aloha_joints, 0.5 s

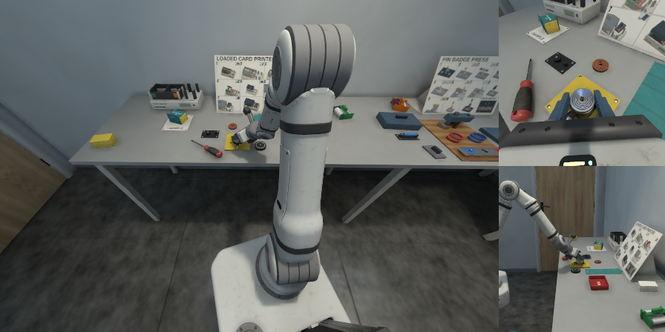R joints 12 20 126 110 30 41, 619 -10 49, 71 34 -62, 44 -90 2, 46. Torso joints 339. Base. Camera -3 127 567, 62 -19 -76, -30 -95 0
[0.208, 0.346, 2.203, 1.923, 0.532, 0.710, 0.42, 0.339, 0.000, 0.000, 0.000]

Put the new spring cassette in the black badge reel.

[0.207, 0.354, 2.202, 1.936, 0.534, 0.697, 0.33, 0.339, 0.000, 0.000, 0.000]
